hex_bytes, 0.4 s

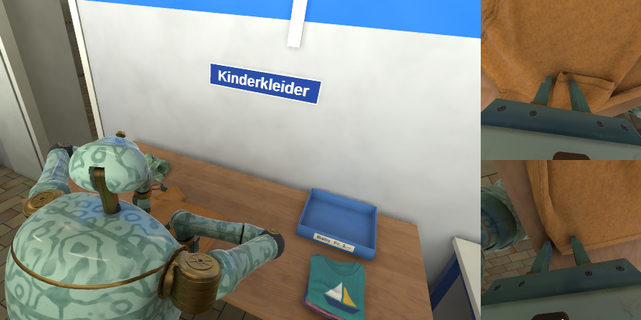R -140 850 683, 3 100 9, 41 -9 91, 38. L -353 846 900, 0 100 0, 27 0 -96, 35. Base. Camera 1665, 3 51 86, 100 -6 0

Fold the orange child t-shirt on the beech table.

7FB84880B7FA7F47F9C918018327FC800800800D4C800800800
